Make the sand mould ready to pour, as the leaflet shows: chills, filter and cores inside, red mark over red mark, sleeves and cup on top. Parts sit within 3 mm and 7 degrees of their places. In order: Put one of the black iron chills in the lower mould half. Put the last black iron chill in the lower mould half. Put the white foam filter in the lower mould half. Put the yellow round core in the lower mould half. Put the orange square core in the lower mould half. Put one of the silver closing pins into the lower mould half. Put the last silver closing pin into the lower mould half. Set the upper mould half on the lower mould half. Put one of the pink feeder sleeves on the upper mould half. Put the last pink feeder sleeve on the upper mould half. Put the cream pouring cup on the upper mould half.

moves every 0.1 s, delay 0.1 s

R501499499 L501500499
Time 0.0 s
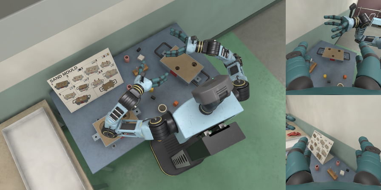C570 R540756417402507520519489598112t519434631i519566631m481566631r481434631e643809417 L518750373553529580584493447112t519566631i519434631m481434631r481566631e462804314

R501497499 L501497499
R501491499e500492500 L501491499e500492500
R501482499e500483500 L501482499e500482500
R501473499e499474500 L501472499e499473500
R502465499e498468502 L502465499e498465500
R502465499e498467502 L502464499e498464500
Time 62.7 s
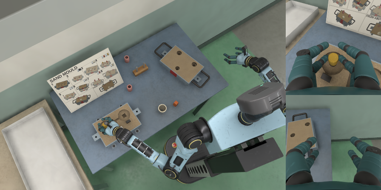C570 R646816437459561568586500551075t519454631i519546631m481546631r481454631e713804341 L443844329432557545555499584020t519518631i519482631m481481631r481519631e545813263

L500505499m500515494
L500507499m500516494
L500507499
L501507499r500483494
L501507499
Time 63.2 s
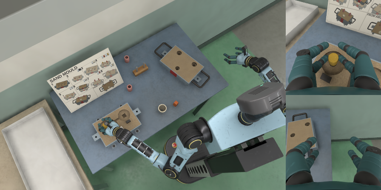C570 R646816437459561568586500551075t519454631i519546631m481546631r481454631e713804341 L443846329431557545555499584020t519518631i519482631m481481631r481519631e545813263

L501508499
L500508500r500483493
L500507500m500517494r500482493
L500507500
L501507499
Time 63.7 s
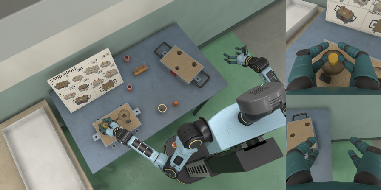C570 R646816437459561568586500551075t519454631i519546631m481546631r481454631e713804341 L443849329432557545555499584020t519518631i519482631m481481631r481519631e546813264

L501508499
L500507499r500482493
L500507500
L500506500m500518493r500481493
hold
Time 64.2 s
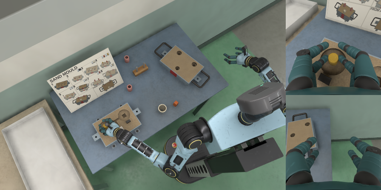C570 R646816437459561568586500551075t519454631i519546631m481546631r481454631e713804341 L443852329432557545555499584020t519518631i519482631m481481631r481519631e546814264

hold
hold
Lt500501500i500499500r500482493
Lt500513500i500487500m500505496r500494495
Lt500522500i500478500m500493498r500506498
Lm500489499r500510498
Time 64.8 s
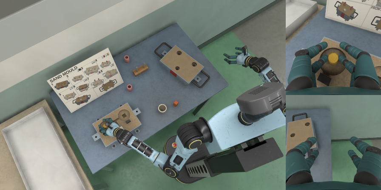C570 R646816437459561568586500551075t519454631i519546631m481546631r481454631e713804341 L443853329432557545555499584034t519526632i519476631m481480630r481520630e546814265

Lm500487500r500513500
Lm500486501r500514501
Lm500489501r500512502
hold
Lm500496501
